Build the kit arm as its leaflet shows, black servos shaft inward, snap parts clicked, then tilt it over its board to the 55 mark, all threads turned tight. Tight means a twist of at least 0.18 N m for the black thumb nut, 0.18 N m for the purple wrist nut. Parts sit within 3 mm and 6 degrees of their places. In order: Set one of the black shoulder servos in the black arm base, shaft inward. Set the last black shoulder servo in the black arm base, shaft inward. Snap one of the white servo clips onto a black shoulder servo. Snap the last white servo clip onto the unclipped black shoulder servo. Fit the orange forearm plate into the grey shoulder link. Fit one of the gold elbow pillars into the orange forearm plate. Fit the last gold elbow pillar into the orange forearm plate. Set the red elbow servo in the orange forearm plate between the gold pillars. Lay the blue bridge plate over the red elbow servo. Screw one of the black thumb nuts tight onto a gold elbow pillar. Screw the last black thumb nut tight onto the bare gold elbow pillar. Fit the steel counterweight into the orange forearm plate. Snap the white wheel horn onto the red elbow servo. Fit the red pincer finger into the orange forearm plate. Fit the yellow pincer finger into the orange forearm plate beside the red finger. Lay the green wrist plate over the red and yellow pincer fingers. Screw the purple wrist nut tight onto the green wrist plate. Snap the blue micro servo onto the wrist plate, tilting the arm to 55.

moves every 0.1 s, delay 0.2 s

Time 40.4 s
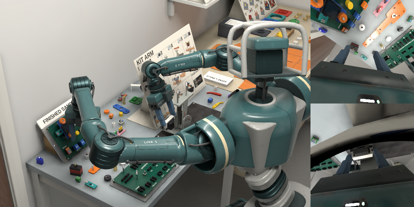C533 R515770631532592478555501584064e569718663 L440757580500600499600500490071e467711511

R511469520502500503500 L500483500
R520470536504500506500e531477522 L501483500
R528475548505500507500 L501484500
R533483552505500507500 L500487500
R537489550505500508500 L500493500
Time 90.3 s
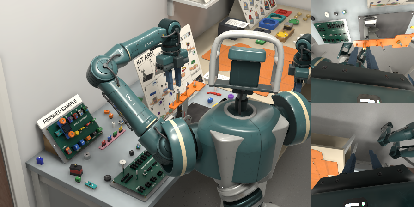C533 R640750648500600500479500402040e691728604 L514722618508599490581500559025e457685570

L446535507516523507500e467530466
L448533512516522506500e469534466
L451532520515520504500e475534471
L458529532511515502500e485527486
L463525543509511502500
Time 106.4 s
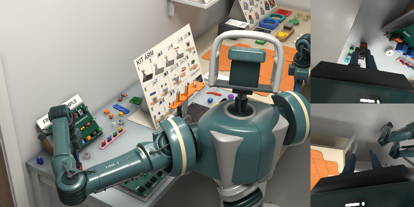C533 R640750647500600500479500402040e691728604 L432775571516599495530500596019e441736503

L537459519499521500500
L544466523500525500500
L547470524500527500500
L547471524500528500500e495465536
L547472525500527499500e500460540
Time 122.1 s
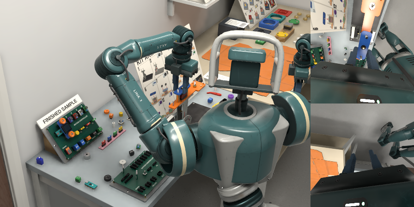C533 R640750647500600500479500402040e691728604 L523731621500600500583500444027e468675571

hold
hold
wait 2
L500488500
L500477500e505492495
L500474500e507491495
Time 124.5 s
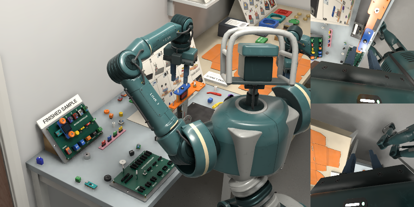C533 R630749671500600500500500400040e689728643 L522720619500600500593500463034e482672556

B509464568
B509463570
B509463570
B509462571
B509463569
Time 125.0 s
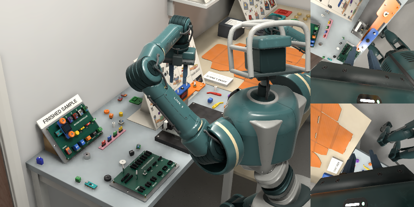C533 R613750695500600500525500403040e676728683 L520720618500600500599500488034e498672547

B509465567
B508466564
B508467562
B507470557
B506473551
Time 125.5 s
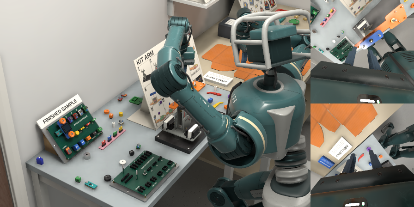C533 R589750714500600500549500413040e654728718 L519720616500600500599500514034e516672541

B505476545
B504479539
B504483532
B503487525
B502491517
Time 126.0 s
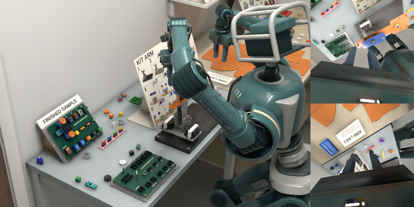C533 R571750723500600500564500423040e635728737 L519720614500600500595500531034e528672540

B500495509
hold
hold
hold
hold
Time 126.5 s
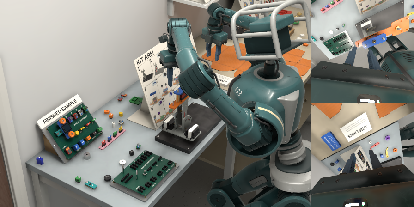C533 R566750725500600500567500426040e631728740 L519720614500600500594500535034e530672540

hold
L491504492500498500504
L480508483500495500500
L467514473500491500500
L459519467500489500500
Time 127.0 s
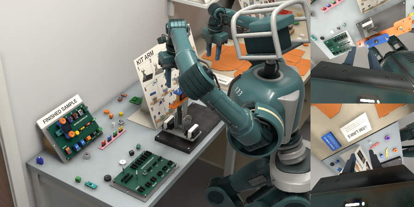C533 R566750725500600500567500426040e631728740 L517721612500600500593500537039e530673539

L456526464500488500500e493518474
L456531464500488500500e494519476
L458535465500488500500e493521478
L460539467500488501500e493522481
L460541468500487501500e493521484
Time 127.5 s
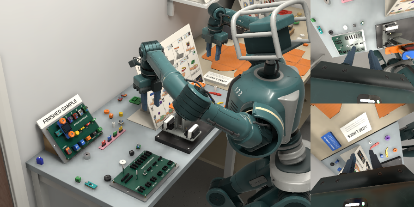C533 R566750725500600500567500426040e631728740 L495734593501600500583499555038e526682526

L461540469500487500500
L461541468500488500500
L460541468500488501500
L461540469500488501500e490527493
L464537471500489501500e490527495
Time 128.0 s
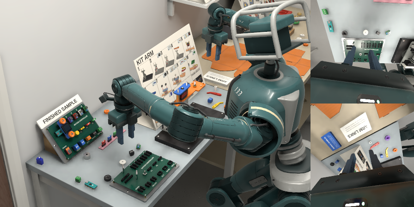C533 R566750725500600500567500426040e631728740 L472759573501600500566499575038e521696518

L472530477500491501500
L481519486500494501500
L490510493
L497505498
hold
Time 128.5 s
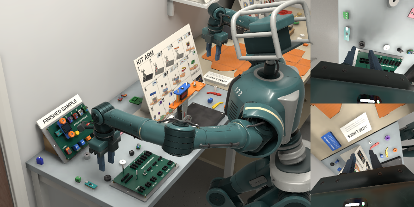C533 R566750725500600500567500426040e631728740 L459773563500600500555500583038e517706517

hold
L500500501
hold
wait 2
L502509500500499500500
L503518500
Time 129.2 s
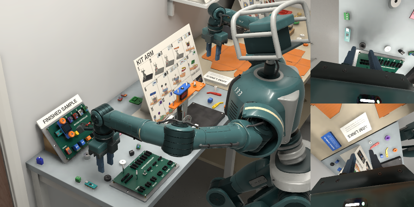C533 R566750725500600500567500426040e631728740 L459773563500600500555500583038e517706517

L502524500
L501525500
L500520500e496514499
L500512500e498511498
L500505500e499505499
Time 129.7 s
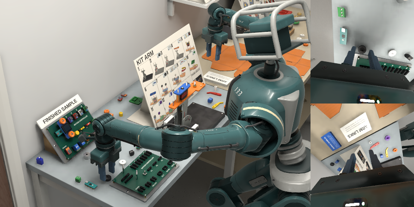C533 R566750725500600500567500426040e631728740 L460784563500600500555500584038e516711516

hold
L500500500
hold
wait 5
L499500499
hold
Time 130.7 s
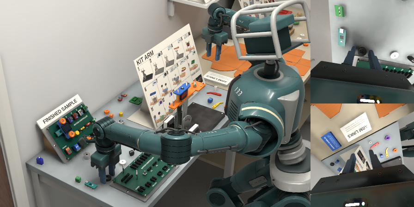C533 R566750725500600500567500426040e631728740 L460786563500600500555500584038e515713516

hold
hold
L501500500500500500475
hold
L500500500
hold
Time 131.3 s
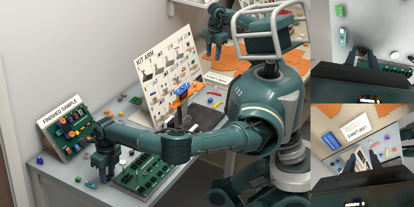C533 R566750725500600500567500426040e631728740 L460786562500600500555500584026e515713515

hold
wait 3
L500489501
L501475501500499500500
L506460504500496500500
L512452509500492500500
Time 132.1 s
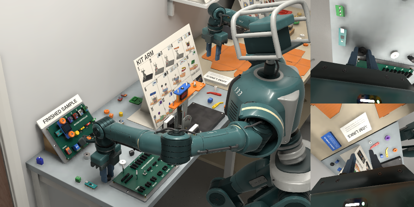C533 R566750725500600500567500426040e631728740 L460783563500600500555500584025e516711515

L520452517500485499500
L529456525500479499500
L535462530500475499500e508474507
L538466533500473499500
L539468533500472499500
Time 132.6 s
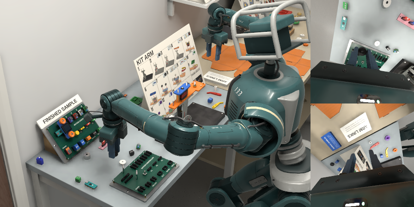C533 R566750725500600500567500426040e631728740 L470759572500600500531500595025e520699516

L539469533500472499500
L539468533500471499500
L539468534500471499500
L539468534500471500500e513469522
L538468533500471500500e516468524
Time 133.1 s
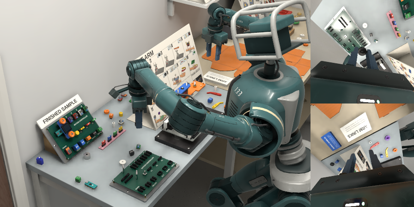C533 R566750725500600500567500426040e631728740 L491741590500600500478500598025e525685524

L539468533501471499500e518470526
L538469533501472499500
L536471531500473499500
L532474528500476500500
L523481521501483500500
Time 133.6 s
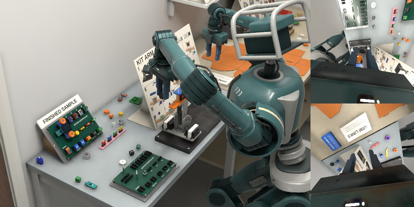C533 R566750725500600500567500426040e631728740 L511723608500600500431500573025e534669538

L515488513501489499500
L507496506500494499500
L502502502
L499504500
hold
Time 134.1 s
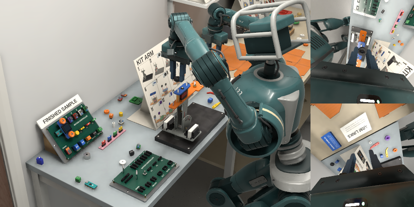C533 R566750725500600500567500426040e631728740 L520716617500600500416500554025e539665544

hold
hold
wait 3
L502507500
L503514500
L502514499
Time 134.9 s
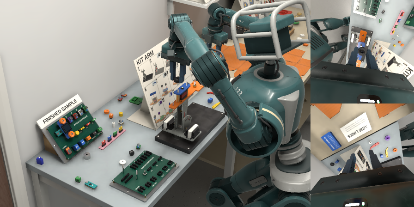C533 R566750725500600500567500426040e631728740 L520717616500600500416500554025e539665544

L501510499
L501507500
L500506500
L500506500
L500505500
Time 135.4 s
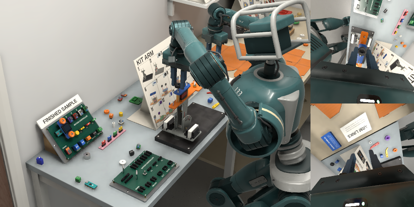C533 R566750725500600500567500426040e631728740 L521723616500600500416500554025e538666544

hold
L500501500
hold
hold
L500502500
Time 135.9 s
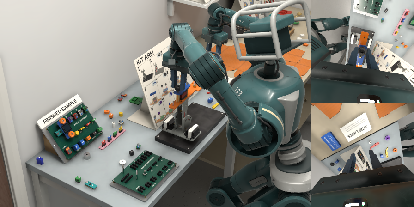C533 R566750725500600500567500426040e631728740 L521725616500600500416500554025e537666543

L500504500
L500505500
L500504500
hold
hold
L500501500499522500500
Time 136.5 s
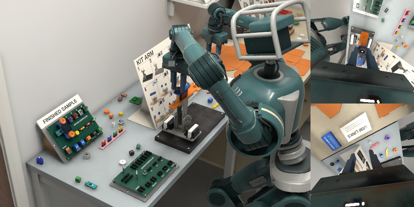C533 R566750725500600500567500426040e631728740 L521727616500600500416500554025e537666543

L500501500499544500500
L500501500500553500500e483514496
L500501500500553500500
L500501500500553500500
L500501500500552499500
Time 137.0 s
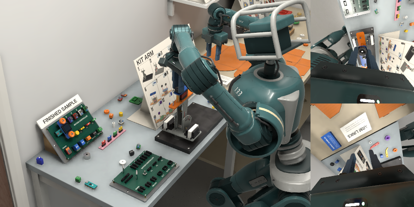C533 R566750725500600500567500426040e631728740 L521727616499600499464500593025e530672542

L500500500500552499500
L500500500500553500500e486514501
L500500500500553500500
L500500500500553500500
L500500500500553500500
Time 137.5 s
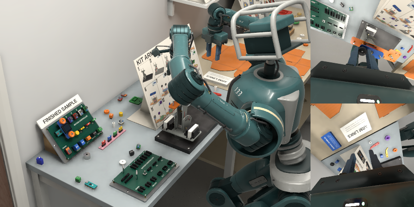C533 R566749725500600500567500426040e631728740 L521727616500600500557500582025e521681542

L500500500500553500500e490514503
L501500500500553500500
L501500500500553500500
L501500500500553500500
L501500500500552500500e497504502
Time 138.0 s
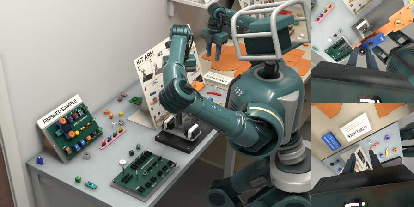C533 R566750725500600500567500426040e631728740 L521727616500600500600500507025e516687543

L501500500500552500500e499500501
L501500500500553500500e500499500
L501500500500554500500e500500501
L501500500500553500500e501499500
L501500500500552500500e501499500
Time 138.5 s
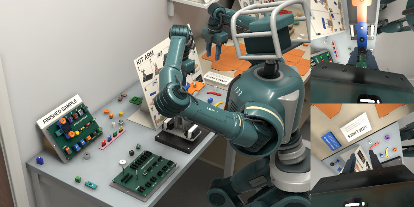C533 R566750725500600500567500426040e631728740 L521727616500600500552500415025e513691545

L501500500500553500500e500500501
L501500500500554500500e500500500
L501500500500553500500e499501501
L501500499500552500500e501499500
L501499499500553500500e499502501
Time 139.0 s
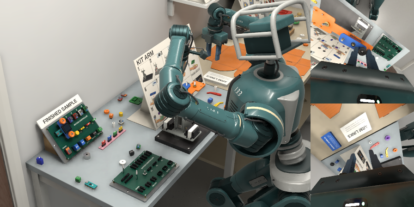C533 R566750725500600500567500426040e631728740 L521727616500600500457500410025e513691545

L501499499500553500500
L501499499500549500500
L501499499500530500500e496507503
L501499499500511500500
hold
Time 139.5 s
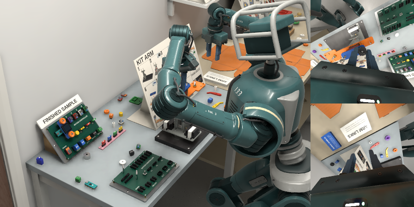C533 R566750725500600500567500426040e631728740 L521727616500600500402500480025e511695546

hold
L501499499499500500510
L501499499499500500507
hold
hold
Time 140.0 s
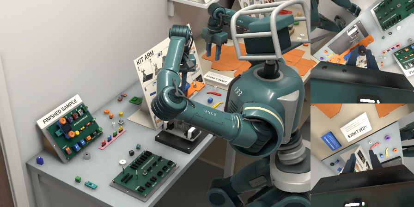C533 R566750725500600500567500426040e631728740 L521727616500600499401500485034e511695546

L499501500500498500500
L500501500500492500500
L500501500500482500500
L500501500500466500500
L500500501500453500500e509485494
